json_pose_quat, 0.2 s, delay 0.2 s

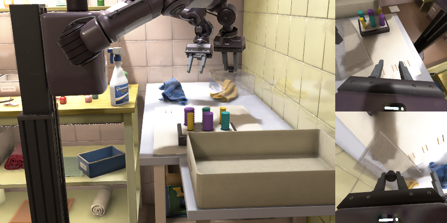R 617 52 212, 16 21 -96, -80 60 0, 29. L 501 179 186, -32 -58 -75, -88 48 0, 43. Base. Camera 185 -1326 457, 12 95 -28, 99 -13 -2
{"right": {"position": [0.617, 0.052, 0.212], "rotation": [0.119, -0.444, 0.886, 0.058], "gripper": 0.029}, "left": {"position": [0.501, 0.179, 0.186], "rotation": [0.303, 0.477, -0.805, 0.181], "gripper": 0.043}, "base": [0.000, 0.000, 0.000]}

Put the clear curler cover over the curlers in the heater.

{"right": {"position": [0.583, 0.001, 0.212], "rotation": [0.109, -0.570, 0.811, 0.075], "gripper": 0.023}, "left": {"position": [0.500, 0.179, 0.186]}}
